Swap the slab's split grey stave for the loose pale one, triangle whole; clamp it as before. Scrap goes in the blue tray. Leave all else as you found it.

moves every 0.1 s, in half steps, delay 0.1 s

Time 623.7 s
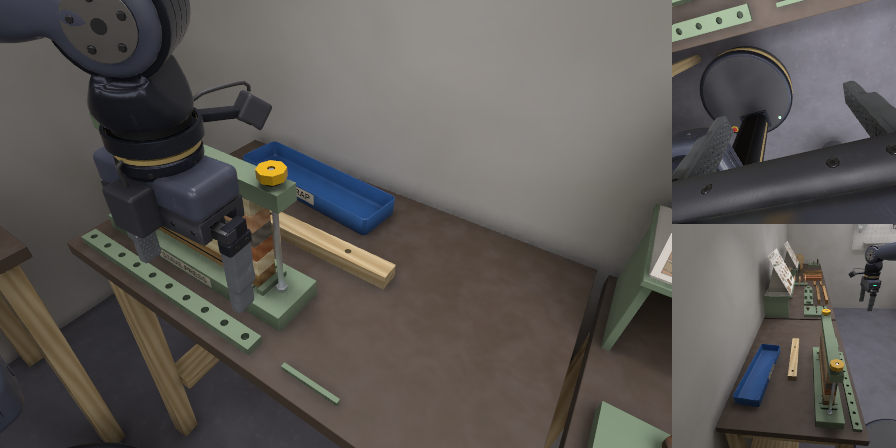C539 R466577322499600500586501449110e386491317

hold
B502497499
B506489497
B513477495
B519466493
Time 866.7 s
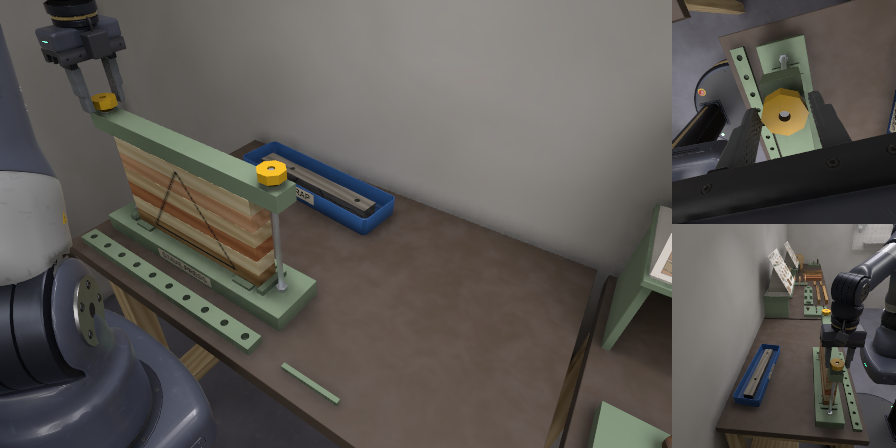C539 R400579425500600500531500595048e421496347

R502500497501384498500
R500500497500382500500
R501498498500380500500
R501498498501382498500
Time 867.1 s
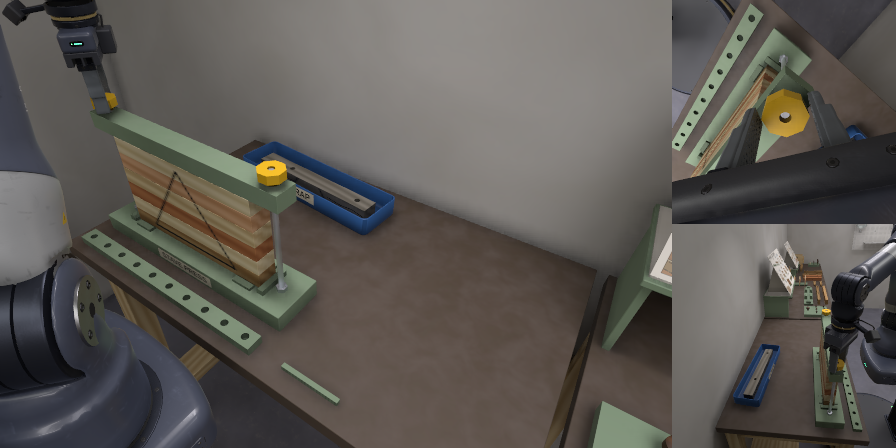C539 R400579425499600500445500584048e421496346

R501498498501386498500
R501498498500408500500
R501500498500440500460
R501500498500470500460
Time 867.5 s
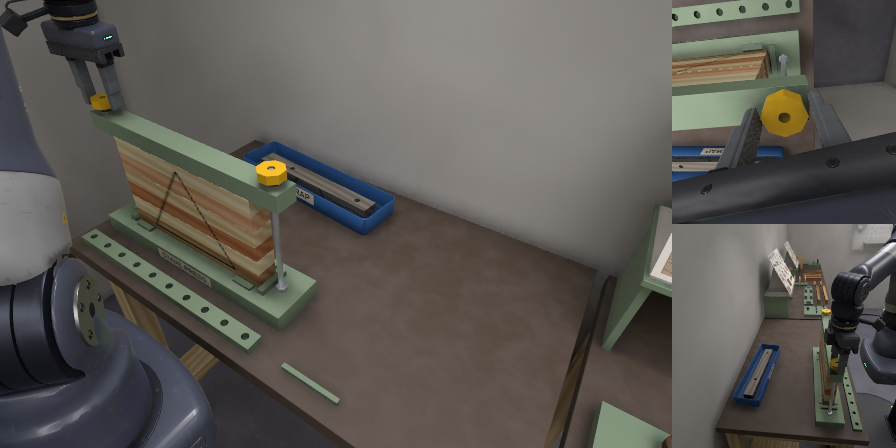C539 R400579425499600500405499531047e421496346

R501498498500490500460
R501498498500498500490
R501498498500504500490
R501498498500538500490
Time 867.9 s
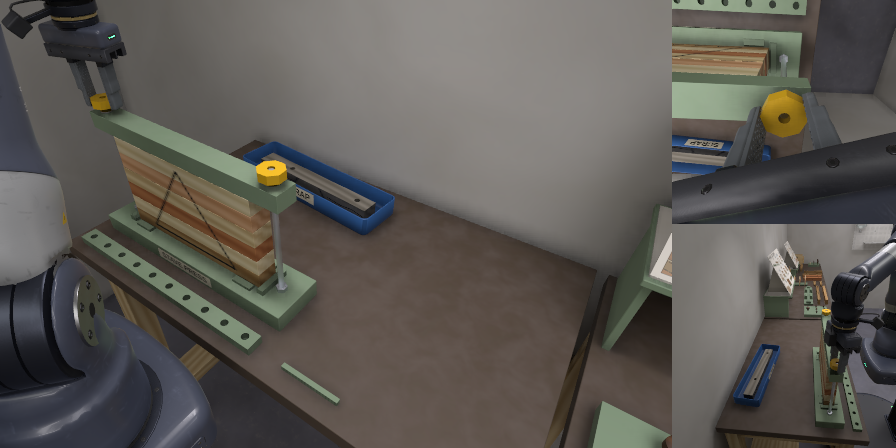C539 R400579425500600500404500527038e421496346

R501498498500582500500
R501498498500606500500
R502498497502612501500
R502498497502612501500
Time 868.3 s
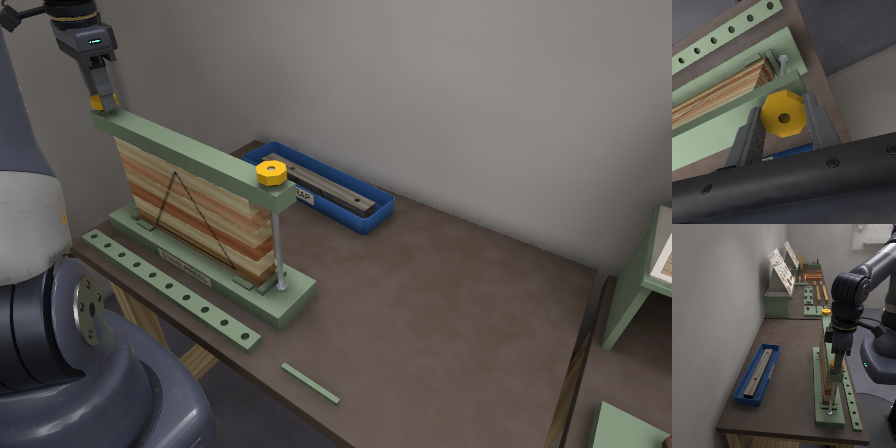C539 R400579425500600500446500584038e421496346

R502498497502610501500
R502498497502612501500
R502498497502612501500
R502498497502612501500
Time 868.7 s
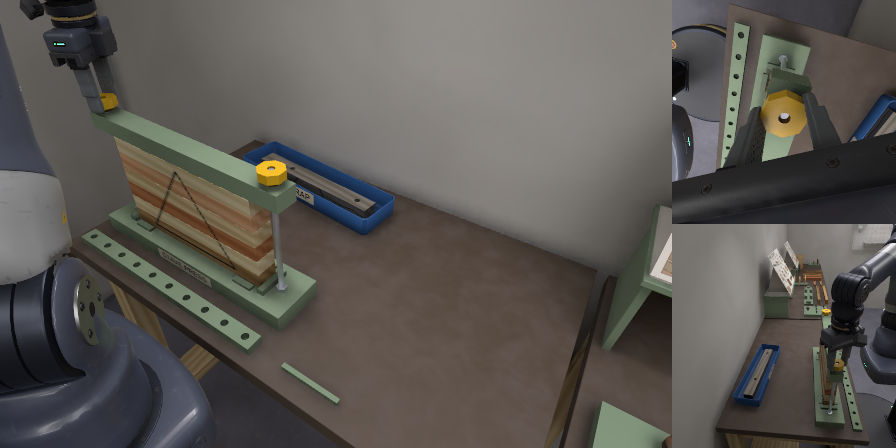C539 R400579425500600500516500599038e421496347

R502498497502614501500
R502498497503612502500
R502498497503612502500
R502498494503612502500
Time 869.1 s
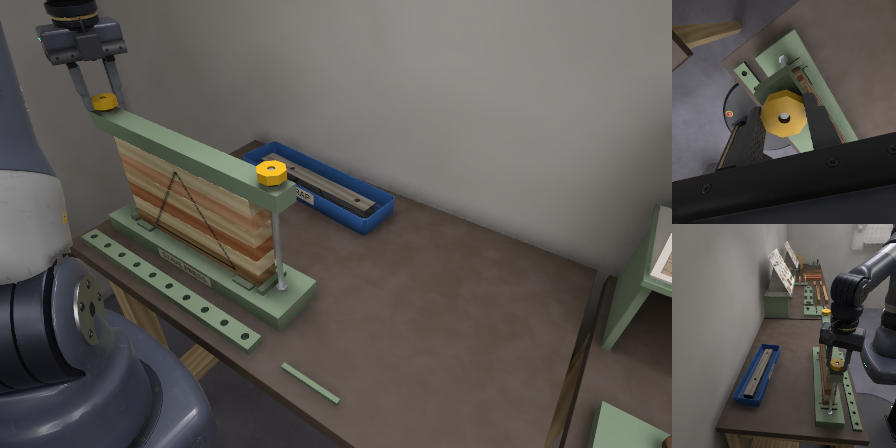C539 R400579425500600500584500554038e421496347

R502498494502614501500
R502498494502614501500
R501498496502612501500
R501498496502612501500
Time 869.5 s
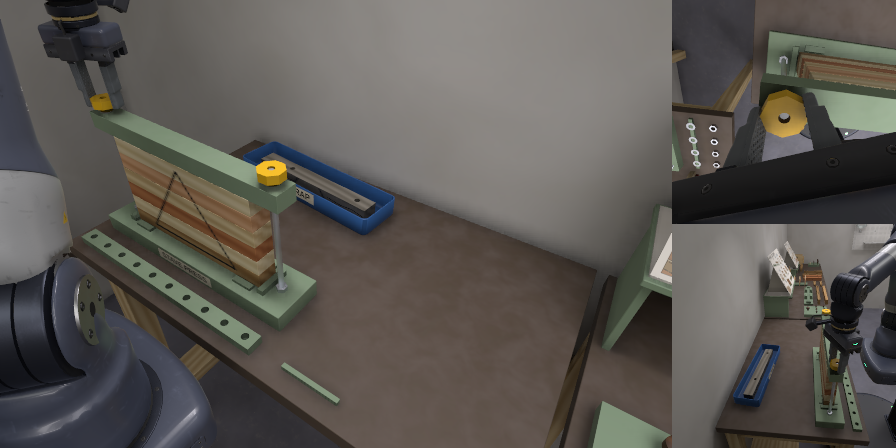C539 R400579425500600499596500472038e421496347

R501498496503612502500
R501498496503612502500
R501498496503612502500
R501498496504612501500
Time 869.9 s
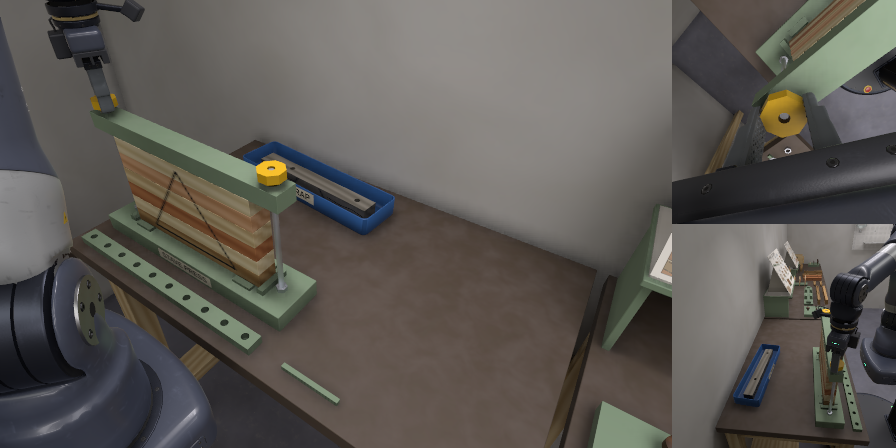C539 R400579425500600499533499406038e421496347

R500498497504612501500
R500498497504614501500
R500498497504612501500
R500498497503610500500
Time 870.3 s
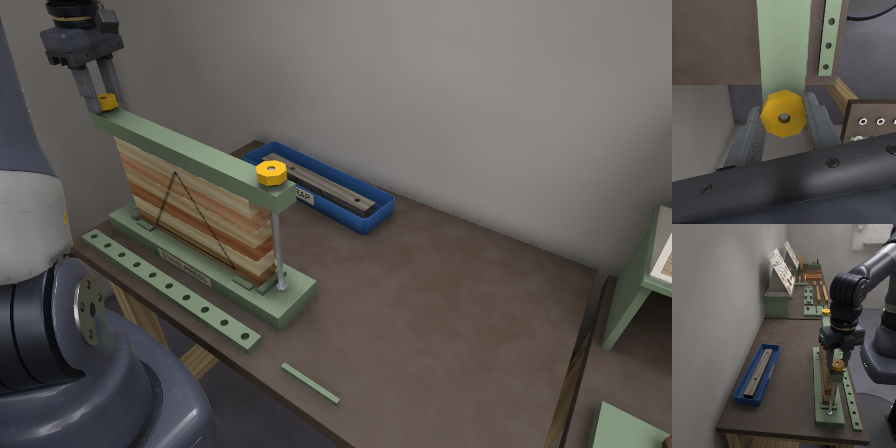C539 R400579425500600499460499408038e421496347

R500498497503608500500
R500498497503574500500
R500498497503532500500
hold
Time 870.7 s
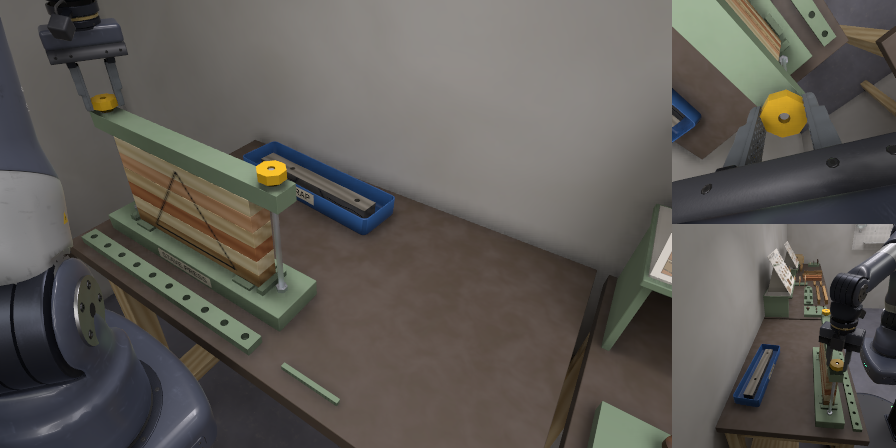C539 R400579425499600499413499450038e421496347

hold
R501498498503498500510
hold
hold
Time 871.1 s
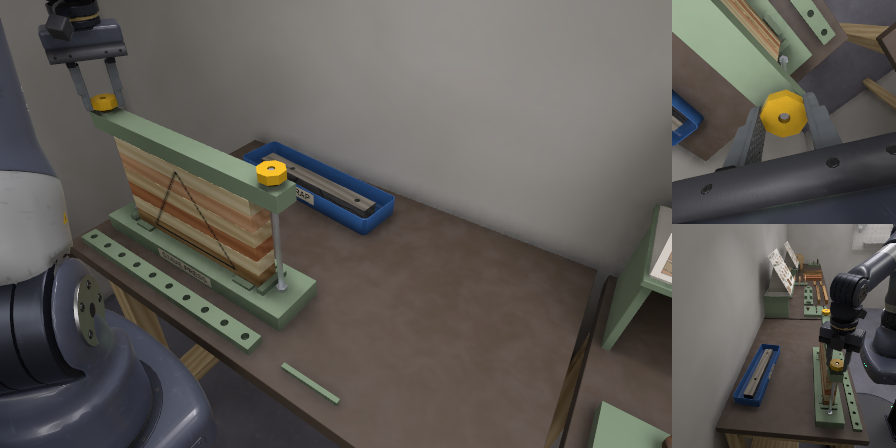C539 R400579425499600499413499451043e421496347

hold
R501498498501496498500
R501498498501460498500
R500498497500414500500
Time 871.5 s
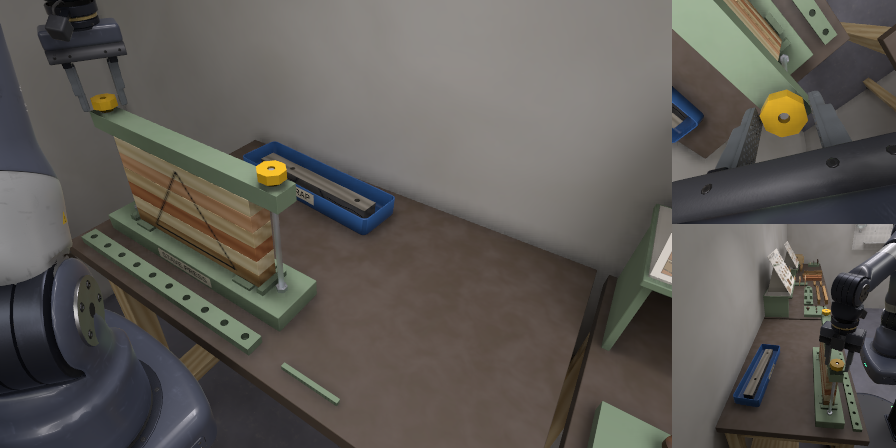C539 R400579425500600500415500447048e421496347

R501500498500388500500
R501500498500382500500
R501498498500384500500
R501498498501382498500
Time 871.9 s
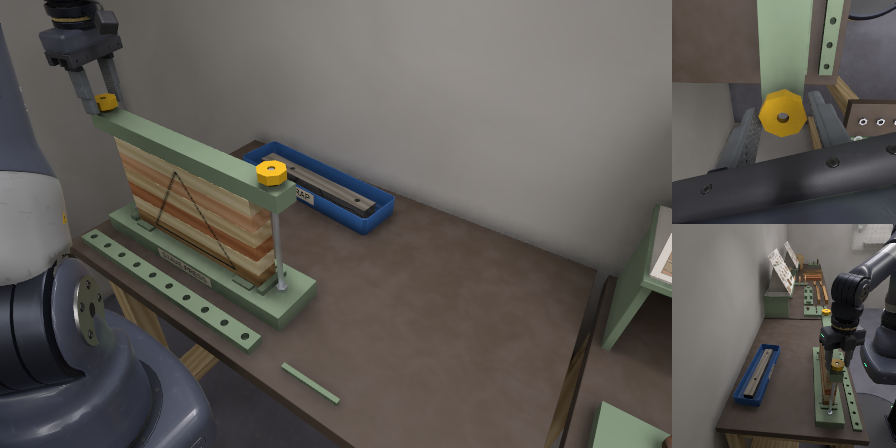C539 R400579425500600500482500402048e421496346

R501498498501382498500
R501498498498382499500
R501498498498380499500
R501500498500382500500
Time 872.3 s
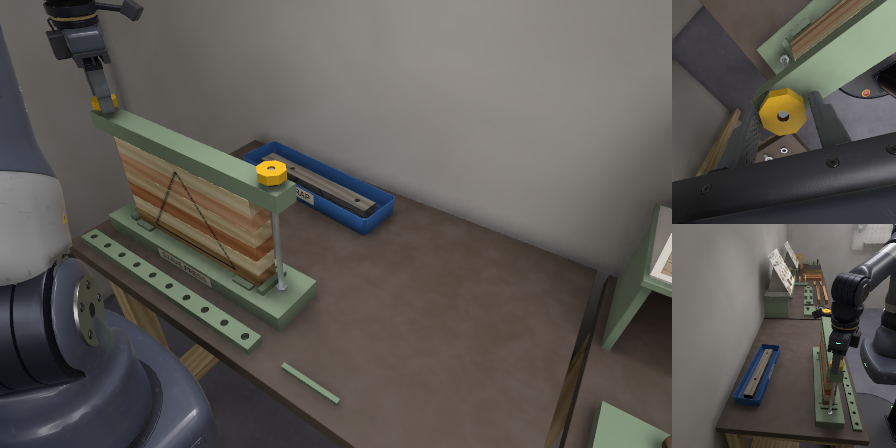C539 R400579425500600500565500424048e421496347

R502500497501384498500
R501498498501384498500
R501498498498382499500
R501498498498382499500
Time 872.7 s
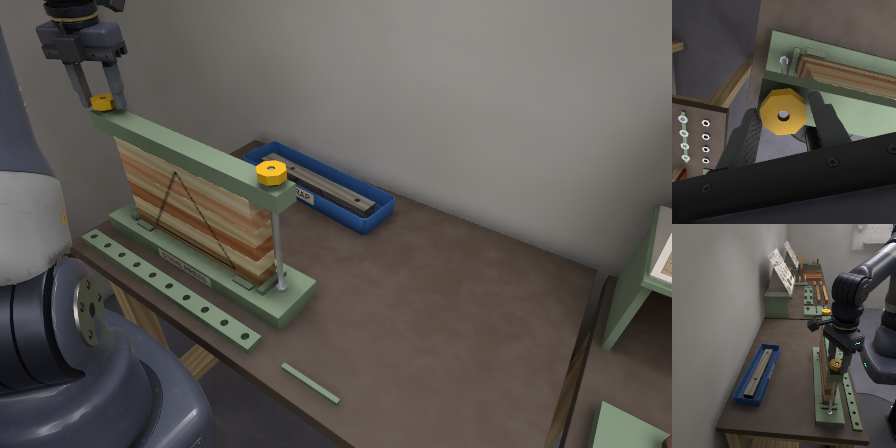C539 R400579425500600500599500514048e421496347

R501500498500382500500
R501500498501384498500
R501498498501384498500
R500498497500382500500
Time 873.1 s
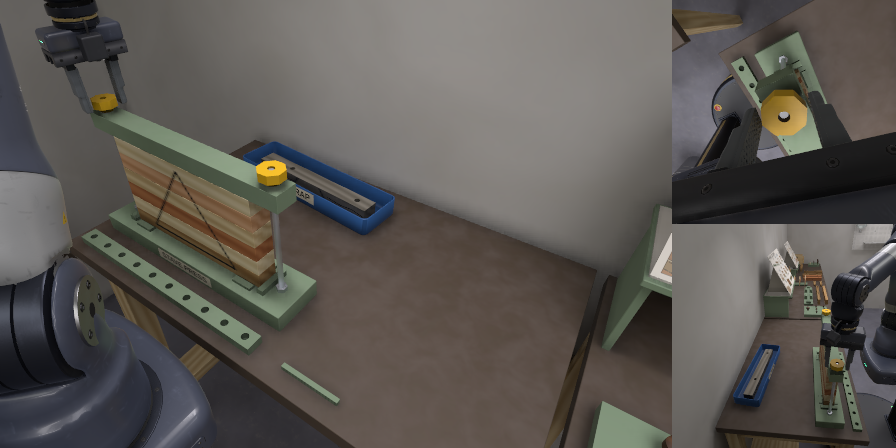C539 R400579425500600500552500586048e421496346

R502498497498382499500
R502498497500384497500
R501498498501384498500
R501500498500384500500
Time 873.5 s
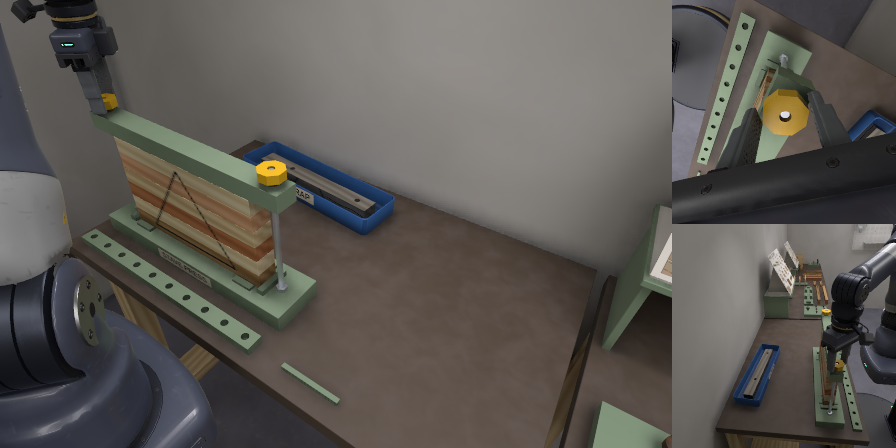C539 R400579425500600500477500597048e421496347

R501500498500380500500
R501498498500384500500
R501498498501408498500
R501498498501440498460
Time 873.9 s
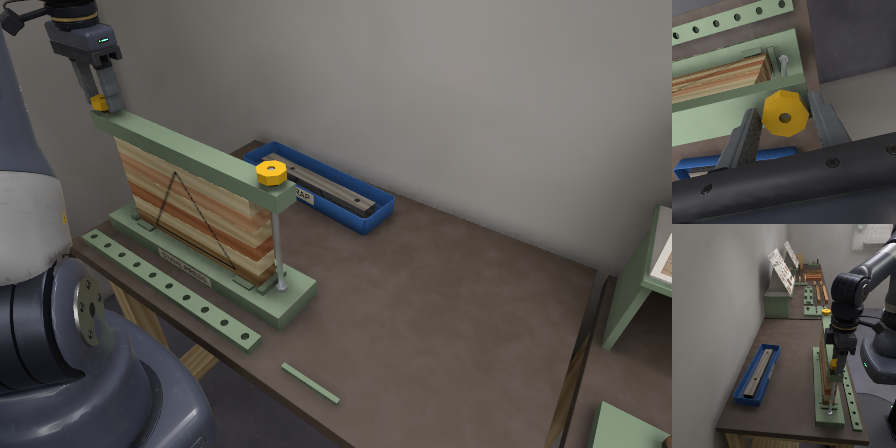C539 R400579425500600500411500546048e421496346

R501498498500468500460
R501498498500490500460
R501500498500498500490
R501500498500504500490
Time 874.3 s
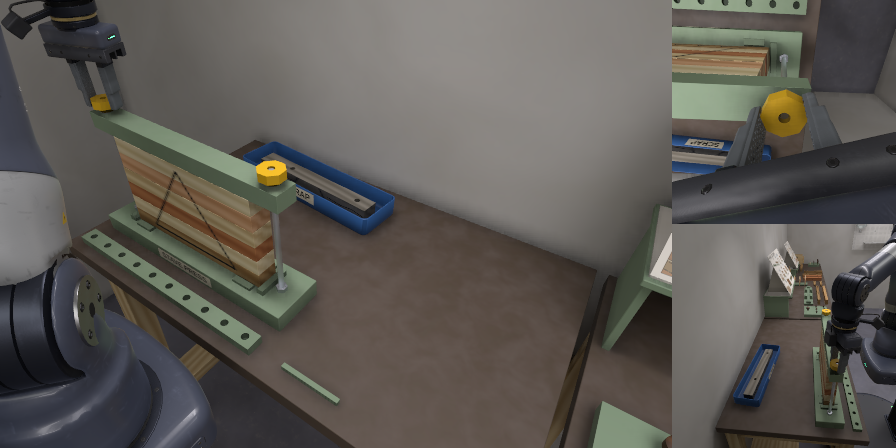C539 R400579425500600500404500526038e421496346

R501500498500538500490
R501500498500582500500
R501500498502606501500
R501500498502610501500
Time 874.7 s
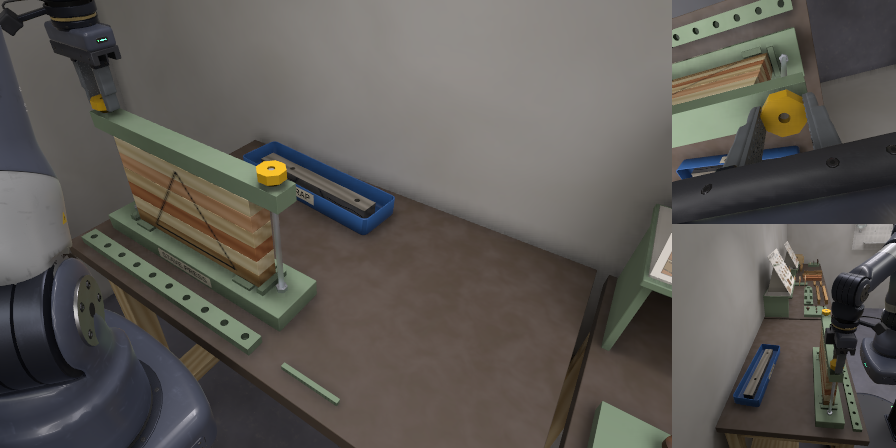C539 R400579425500600500422500562038e421496347

R502500497500612503500
R502500497502614501500
R502500497502612501500
R502500497503612502500
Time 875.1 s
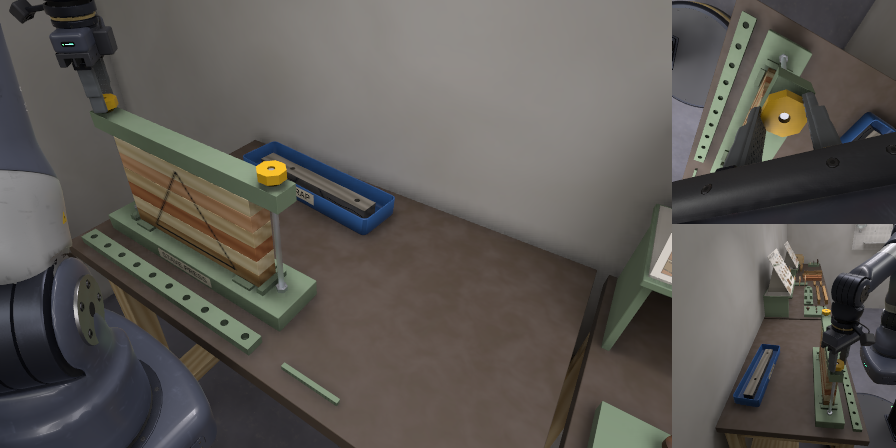C539 R400579425500600499505500600038e420496347

R502500497503612502500
R502500497503614502500
R504500495502614501500
R504500495502614501500
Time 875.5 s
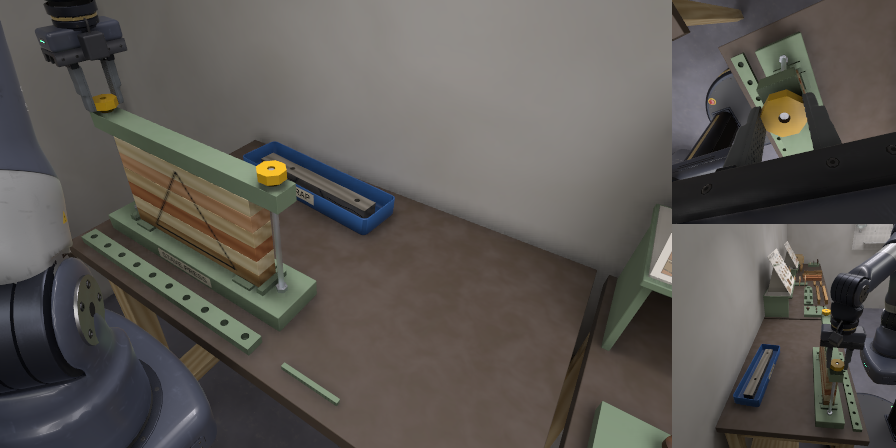C539 R400579425500600499572500570038e421496347

R502500494502610501500
R502500494502610501500
R502500494502610501500
R502500494503614500500
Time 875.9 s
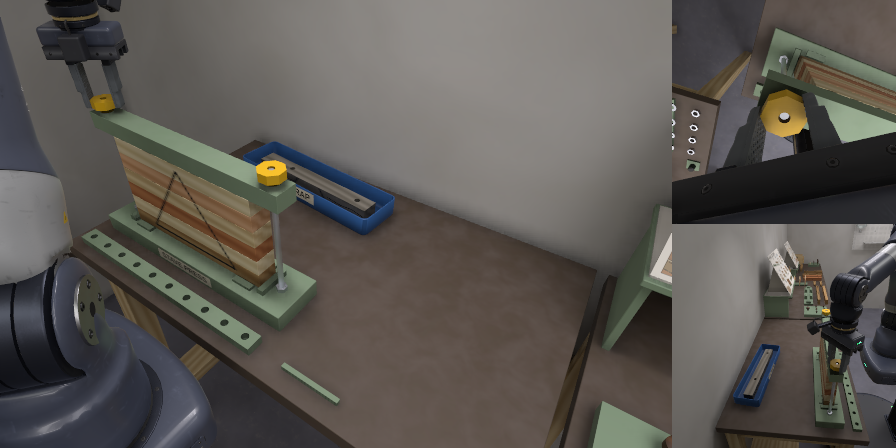C539 R400579425500600499598500483038e421496347

R501500496503612500500
R501500496503612500500
R499500494503612500500
R499500494503614500500
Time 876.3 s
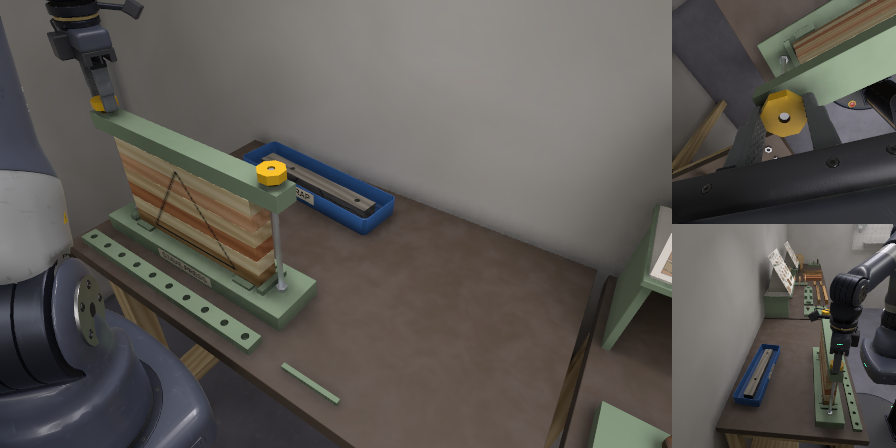C539 R400579425500600499552499414038e421496347

R499500494503612500500
R499500494503612500500
R500500497503610500500
R500500497503612500500
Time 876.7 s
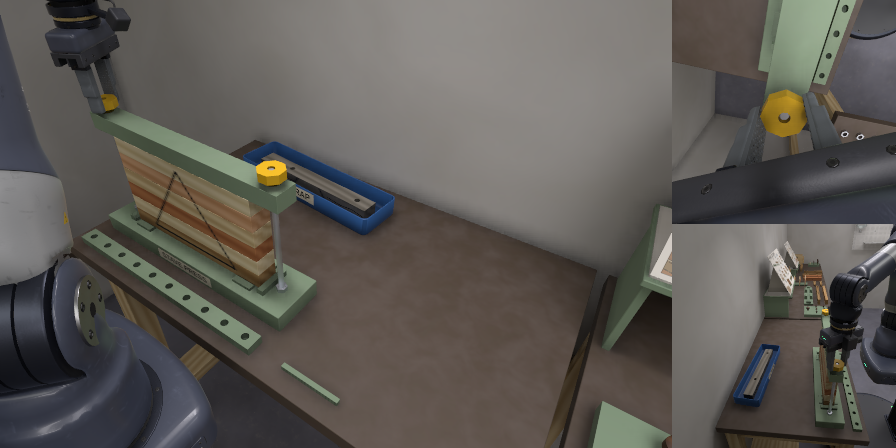C539 R400579425500600499481499402038e421496347

R500500497503612500500
R500500497503608500500
R500500497503574500500
hold
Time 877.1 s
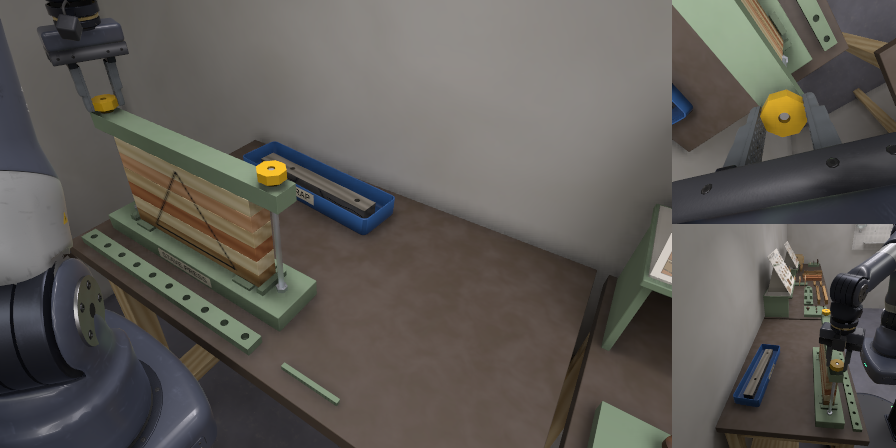C539 R400579425499600499416499445038e421496347

R500500497503506500500
hold
hold
R501498498500500500500
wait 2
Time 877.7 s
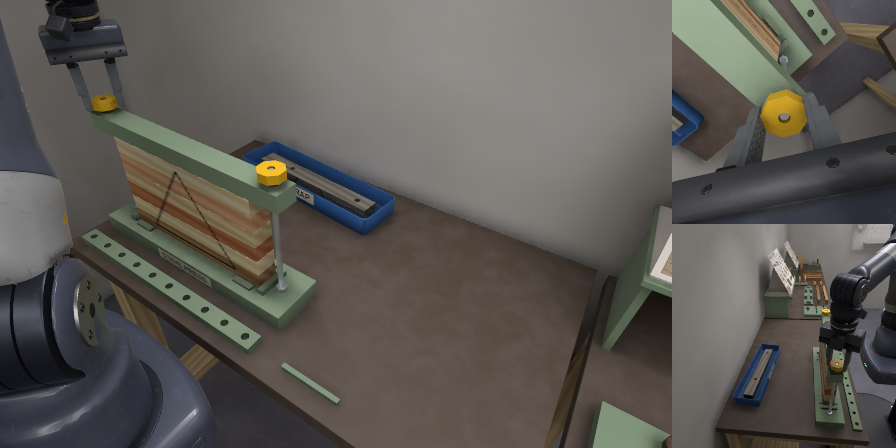C539 R400579425499600499413499451038e421496347

hold
R501498498500500500510
hold
hold
hold
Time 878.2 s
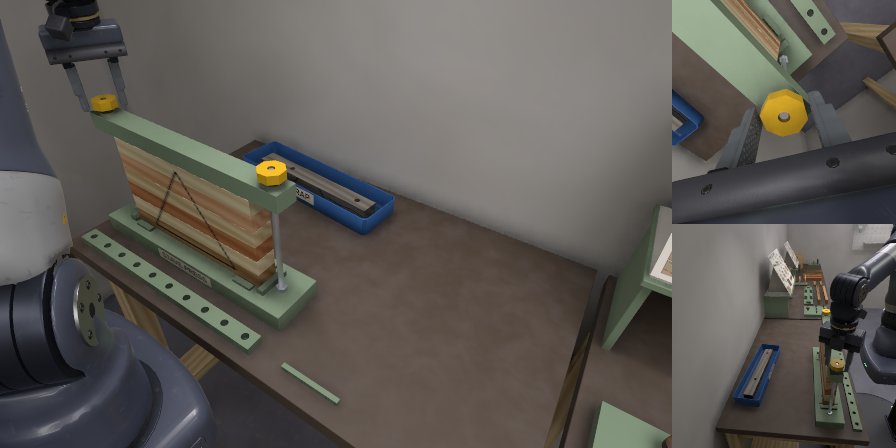C539 R400579425499600499413499451048e421496347

hold
R501500498503468500500
R500500497503420500500
R500500497501390498500
R501498498501384498500
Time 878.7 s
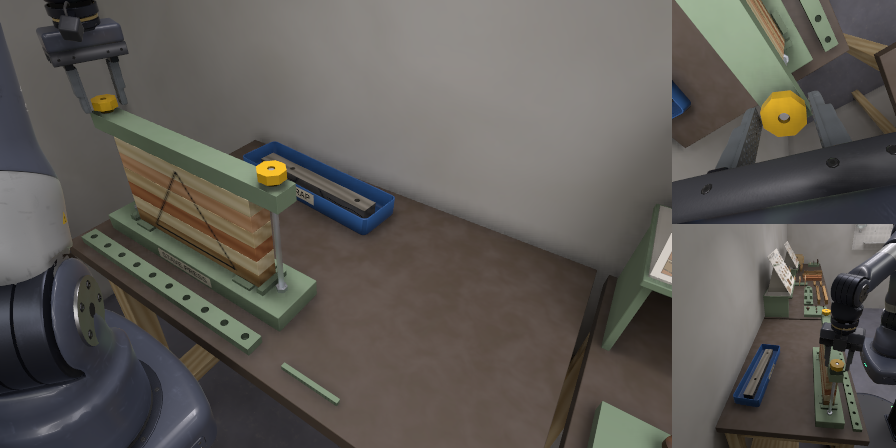C539 R400579425499600500430500429048e421496346

R501498498500380500500
R501498498498380499500
R501500498500382497500
R501500498501382498500
